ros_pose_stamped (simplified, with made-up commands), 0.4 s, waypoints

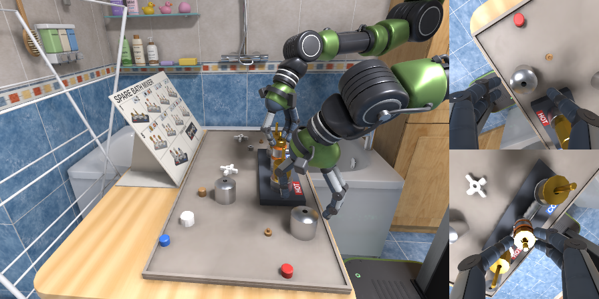R 531 -5 131, -4 -4 -100, -75 -66 6, 32, tips 0 -25 145, 12 23 146, -12 23 146. L 495 221 92, 0 0 -100, 85 -53 0, 74, tips 0 46 145, 12 -45 146, -12 -45 147. Base. Camera 606 650 406, 11 -90 -43, -99 -11 -3
right_pose: {position: {x: 0.5305, y: -0.0051, z: 0.1308}, orientation: {x: 0.910, y: -0.414, z: -0.012, w: 0.028}}
right_gripper: {position: 0.0315}
right_thumb: {thumb_x: 0.0000, thumb_y: -0.0254, thumb_z: 0.1447}
right_index: {index_x: 0.0115, index_y: 0.0232, index_z: 0.1464}
right_middle: {middle_x: -0.0115, middle_y: 0.0234, middle_z: 0.1464}
left_pose: {position: {x: 0.4947, y: 0.2209, z: 0.0921}, orientation: {x: 0.876, y: 0.483, z: 0.000, w: 0.002}}
left_gripper: {position: 0.0737}
left_thumb: {thumb_x: 0.0000, thumb_y: 0.0460, thumb_z: 0.1453}
left_index: {index_x: 0.0115, index_y: -0.0450, index_z: 0.1462}
left_middle: {middle_x: -0.0115, middle_y: -0.0448, middle_z: 0.1466}
base: {forward: 0.0000, left: 0.0000, turn_left: 0.000}

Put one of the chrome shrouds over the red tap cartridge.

right_pose: {position: {x: 0.5305, y: -0.0051, z: 0.1308}, orientation: {x: 0.998, y: 0.063, z: 0.001, w: 0.029}}
right_gripper: {position: 0.0362}
right_thumb: {thumb_x: 0.0000, thumb_y: -0.0275, thumb_z: 0.1443}
right_index: {index_x: 0.0115, index_y: 0.0265, index_z: 0.1459}
right_middle: {middle_x: -0.0115, middle_y: 0.0262, middle_z: 0.1459}
left_pose: {position: {x: 0.4951, y: 0.2208, z: 0.0920}, orientation: {x: 0.876, y: 0.483, z: 0.000, w: 0.002}}
left_thumb: {thumb_x: 0.0000, thumb_y: 0.0461, thumb_z: 0.1448}
left_index: {index_x: 0.0115, index_y: -0.0454, index_z: 0.1461}
left_middle: {middle_x: -0.0115, middle_y: -0.0455, middle_z: 0.1464}
base: {forward: -0.0004, left: 0.0001, turn_left: 0.000}
